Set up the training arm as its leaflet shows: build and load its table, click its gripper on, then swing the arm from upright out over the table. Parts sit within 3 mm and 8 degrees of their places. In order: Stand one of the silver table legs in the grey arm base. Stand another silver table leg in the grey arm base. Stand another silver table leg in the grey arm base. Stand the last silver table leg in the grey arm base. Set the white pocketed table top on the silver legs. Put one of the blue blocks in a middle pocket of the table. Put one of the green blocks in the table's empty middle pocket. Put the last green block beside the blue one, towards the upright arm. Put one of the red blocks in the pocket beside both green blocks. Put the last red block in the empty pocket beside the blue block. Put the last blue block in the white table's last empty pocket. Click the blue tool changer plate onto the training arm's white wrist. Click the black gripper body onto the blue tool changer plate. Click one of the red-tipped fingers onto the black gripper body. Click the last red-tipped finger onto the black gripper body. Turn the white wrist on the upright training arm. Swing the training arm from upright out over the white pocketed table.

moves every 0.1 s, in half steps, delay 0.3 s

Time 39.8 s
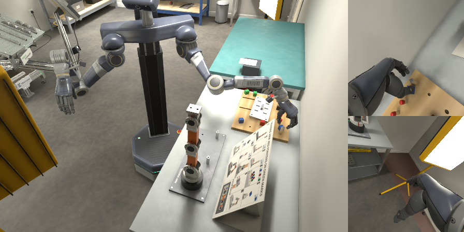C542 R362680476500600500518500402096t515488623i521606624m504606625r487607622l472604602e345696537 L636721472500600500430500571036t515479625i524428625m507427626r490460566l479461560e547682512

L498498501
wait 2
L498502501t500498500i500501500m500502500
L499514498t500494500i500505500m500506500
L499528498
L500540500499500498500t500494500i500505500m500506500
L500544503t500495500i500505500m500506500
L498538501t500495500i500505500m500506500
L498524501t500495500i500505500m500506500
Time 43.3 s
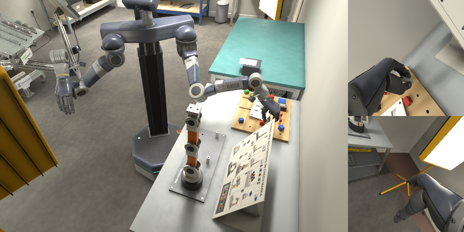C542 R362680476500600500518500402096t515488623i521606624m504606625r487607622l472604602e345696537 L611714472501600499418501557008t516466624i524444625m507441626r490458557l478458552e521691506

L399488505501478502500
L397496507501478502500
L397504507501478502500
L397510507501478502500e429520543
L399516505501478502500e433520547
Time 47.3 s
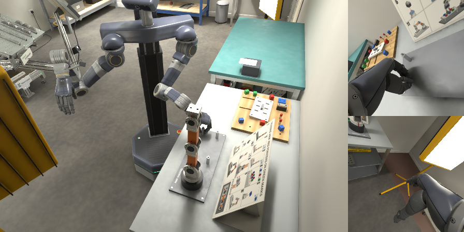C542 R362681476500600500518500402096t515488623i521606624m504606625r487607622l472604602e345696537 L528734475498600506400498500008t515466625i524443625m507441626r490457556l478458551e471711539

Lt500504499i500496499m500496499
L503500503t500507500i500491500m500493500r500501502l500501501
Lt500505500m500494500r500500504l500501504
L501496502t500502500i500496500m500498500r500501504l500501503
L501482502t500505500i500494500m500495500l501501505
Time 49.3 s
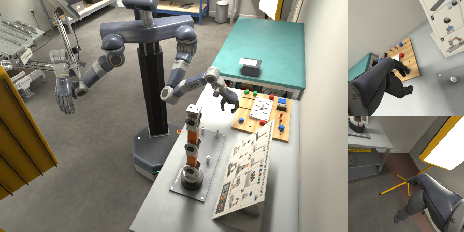C542 R362680476500600500518500402096t515488623i521606624m504606625r487607622l472604602e345696537 L566712494496600505402495518035t515478625i524428626m507428626r490460566l479461560e484704521

L595512546498512501500
L593512548498512501500
L593512548498514501500e589480482
L593512548498514501500
L593514548498512501500
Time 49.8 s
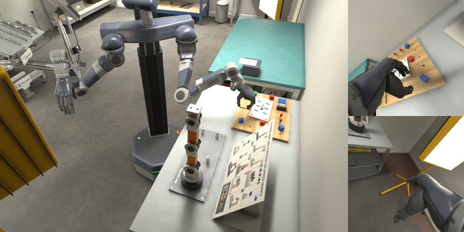C542 R362680476500600500518500402096t515488623i521606624m504606625r487607622l472604602e345696537 L592715506494600505405493529035t515478625i524428626m507428626r490460566l479461560e503702513

L592514546498512501500
L584516543498510501500
L572516537498508501500
L547518523500506500500
L524520514500504500500e516498507
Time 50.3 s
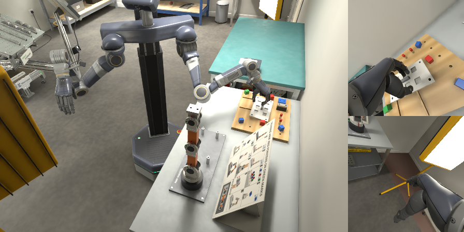C542 R362680476500600500518500402096t515488623i521606624m504606625r487607622l472604602e345696537 L619719520492600504409490541035t515478625i524428626m507428626r490460566l479461560e533696513

L508514506
L501504502499500498500
hold
hold
hold
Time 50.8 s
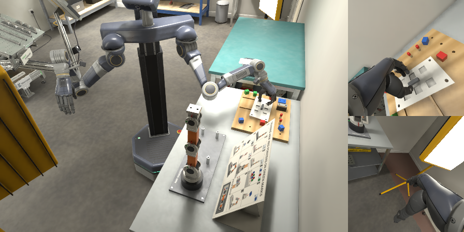C542 R362680476500600500518500402096t515488623i521606624m504606625r487607622l472604602e345696537 L626723523491600504411490545035t515478625i524428626m507428626r490460566l479461560e540694515

hold
hold
L498500501
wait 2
L498498501
hold
L498500501t500495500i500505500m499505500
L500510503t500494500i500506500m499506500
L497520503t500494500i500506500m500506500
L498530501t500495500i500506500m500506500
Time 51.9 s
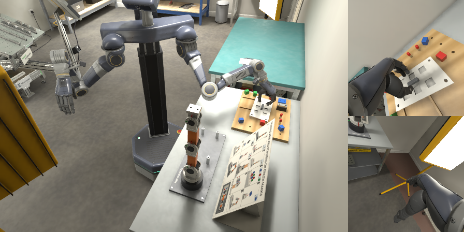C542 R362680476500600500518500402096t515488623i521606624m504606625r487607622l472604602e345696537 L625723523492600504411491544034t515478625i524428626m507429626r490460566l479461560e539695515

L501532502t500495500i500506500m500506500
L500528503t500495500i500506500m500506500
L500518503t500495500i500506500m500506500
L498510501t500495500i500506500m500506500
Lt500495499i500507499m500501499
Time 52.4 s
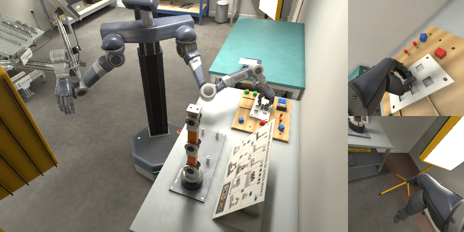C542 R362680476500600500518500402096t515488623i521606624m504606625r487607622l472604602e345696537 L625730523491600504411490544016t515469625i524438626m506439626r490460566l479461560e538698516

Li499503499m500503498
Lt501487495i498506497m500507496r500499498l500500498
Lt502480492i497510496m499511495r500500497l501500497
Lt503478492i498511496m499511495
Li498511496r500500497l501499497
Lr500500497
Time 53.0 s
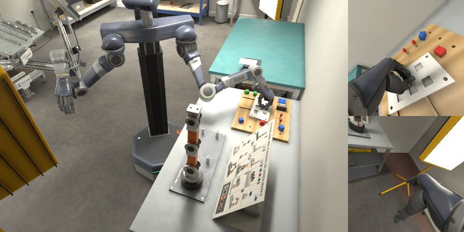C542 R362680476500600500518500402096t515488623i521606624m504606625r487607622l472604602e345696537 L625732523491600504411491544008t515466625i524442626m507442626r490460566l478461559e537699517

Ll500500498
Lr500500497l500500498
hold
Lr500499497l500499498
L501496502
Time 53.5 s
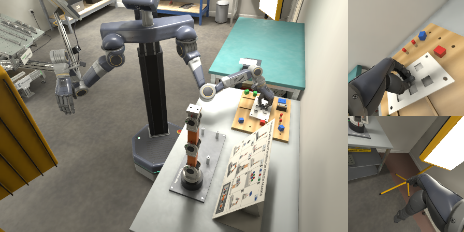C542 R362680476500600500518500402096t515488623i521606624m504606625r487607622l472604602e345696537 L625732523492600504411491544007t515465624i523443626m506443625r490460560l479460555e537699517

L501482502
L498462501r500499498l500499498
L486440493e500474482
L473428483e490472475
L448438462499498498500r499499499e460486473
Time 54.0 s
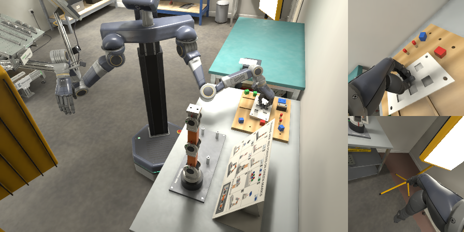C542 R362680476500600500518500402096t515488623i521606624m504606625r487607622l472604602e345696537 L625728523491600504411491544007t515464624i523443626m506443625r490459557l478459552e538698516

L429458447499498498500e433502475
L417476439e418512482
L414486439499498498500e413516491
L415490438e411518498
L415494438499498498500e414518506
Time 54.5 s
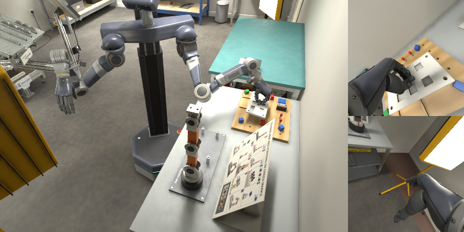C542 R362680476500600500518500402096t515488623i521606624m504606625r487607622l472604602e345696537 L610715512493600503410492544007t515464624i523443626m506443625r490458556l478458551e525696510

L415498438e416518512
L415500438499500498500e420516516
L415498438e424512521
L414498439500498500500e431510523
L417498439499498498500e437506523
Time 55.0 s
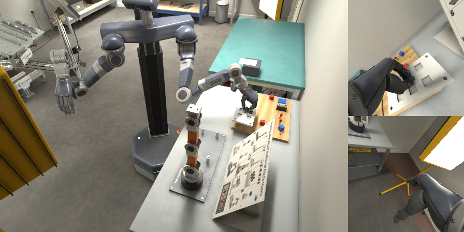C542 R362680476500600500518500402096t515488623i521606624m504606625r487607622l472604602e345696537 L589714496495600502409495542007t515464624i523443626m506443625r490458556l478458551e506700511

L417498439499498498500
L415498438
L415498438500498500500
L415498438499498498500
L415498438
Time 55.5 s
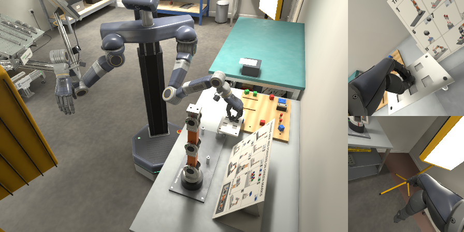C542 R362680476500600500518500402096t515488623i521606624m504606625r487607622l472604602e345696537 L566714478497600501409497541007t515464624i523443626m506443625r490458556l478458551e487703518

L417500439499500498500e465488511
L419500439499498498500e469484507
L422502442e477486503
L434506451499500498500e483488501
L455512467
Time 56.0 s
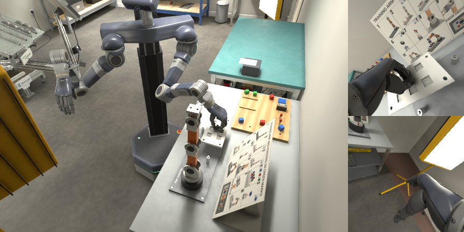C542 R362681476500600500518500402096t515488623i521606624m504606625r487607622l472604602e345696537 L542715460499600501408499540007t515464624i523443626m506443625r490458556l478458551e476702523

L476514483
L492512496
hold
hold
hold
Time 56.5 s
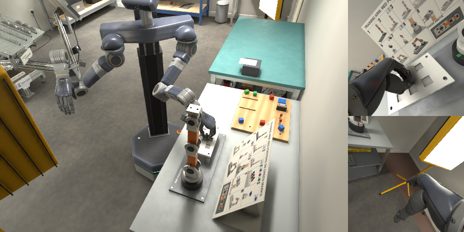C542 R362681476500600500518500402096t515488623i521606624m504606625r487607622l472604602e345696537 L529718450500600500408500539007t515464624i523443626m506443625r490458556l478458551e472700524

hold
L501496502500498500500
hold
L503498503499500498500
L504500502497502497500
L503504503
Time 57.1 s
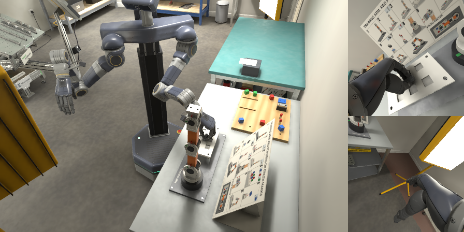C542 R362681476500600500518500402096t515488623i521606624m504606625r487607622l472604602e345696537 L529718450500600500408500538007t515464624i523443626m506443625r490458556l478458551e472700524

L503508503t502479492m499510496r500499500
L503512503
L501512502
L501508502
L501504502
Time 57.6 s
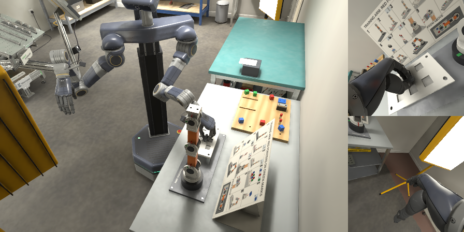C542 R362681476500600500518500402096t515488623i521606624m504606625r487607622l472604602e345696537 L529720450502600499408502539007t515464624i523443626m506443626r490457556l478458551e473702526

hold
hold
L501498504
hold
hold
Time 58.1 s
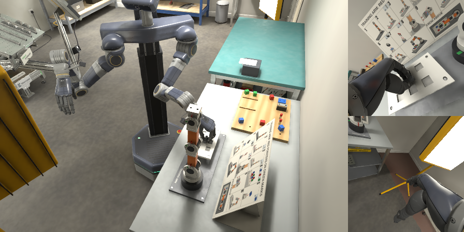C542 R362681476500600500518500402096t515488623i521606624m504606625r487607622l472604602e345696537 L529722450502600499408502539007t515464624i523443626m506443626r490457556l478458551e473703526

L501498502
L501500502t501484495i499508497m500508497
L501498502t500495498i500503499m500503499
Lt500501500i500499500m500499500
L501498502t500502500i499498500m500498500
Lt500503500i499496500m500496500
Lt500503500i500496500m500496500
Lt500507500i500492500m500492500r500502504l500501504
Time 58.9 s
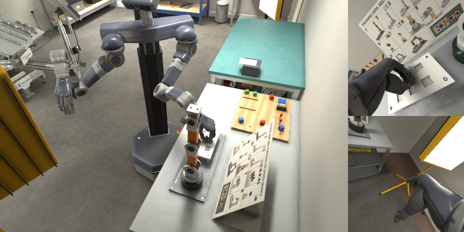C542 R362681476500600500518500402096t515488623i521606624m504606625r487607622l472604602e345696537 L529722450502600499408502539010t514467624i524442626m506442626r490457556l478458551e473703526

Lt501505500m500494499r500501503l500501503
Li500496500r500502507l501502506
Lr500500504l500501503
L503498503r500500504l500500503
Lr500500502l500500502
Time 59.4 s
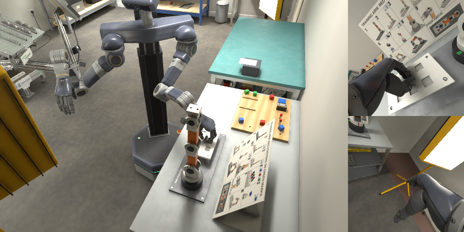C542 R362681476500600500518500402096t515488623i521606624m504606625r487607622l472604602e345696537 L529722450502600499408502539024t515473625i523433626m506434626r490458559l478459554e473703526

L503500503r500500502
hold
Lr500500502l501500501
L501490502t500508500i500492500m500492500r500501501
L501474502t500512500i500488500m500488500r500501501
L508456504
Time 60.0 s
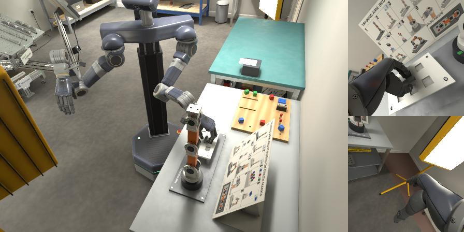C542 R362681476500600500518500402096t515488623i521606624m504606625r487607622l472604602e345696537 L529722450502600499408502539025t515473624i523433626m506433625r490459565l478461558e473703526

L519438508500504500500
L541440513503510497500e506470469
L570458520506518498500
L593480525507524496500
L601498526507524496500
